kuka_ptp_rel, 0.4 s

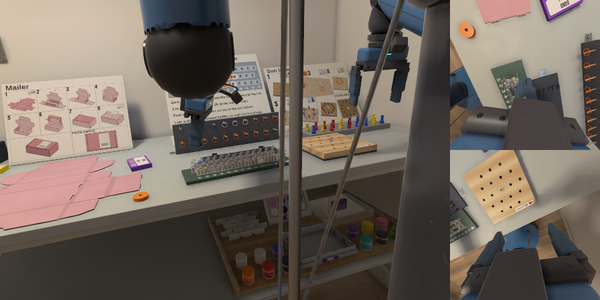R joints -5 -2 119 -1 -109 5, 436 -187 162, 14 0 -99, 0 -100 0, 94. L joints 2 -7 109 -14 -94 78, 420 279 90, 12 24 -96, 99 -15 9, 1. Torso joints 755. Base. Camera -224 172 250, 96 5 -28, 2 -100 -8

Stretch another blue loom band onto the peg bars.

R: PTP_REL {A1 0.00, A2 -0.15, A3 0.25, A4 0.00, A5 -0.03, A6 0.00}
L: PTP_REL {A1 -0.07, A2 -8.88, A3 5.59, A4 1.03, A5 15.59, A6 -24.49}
L: GRIP(5.0)
SET_base({forward 0.1, left 0.0, turn_left 0.06})
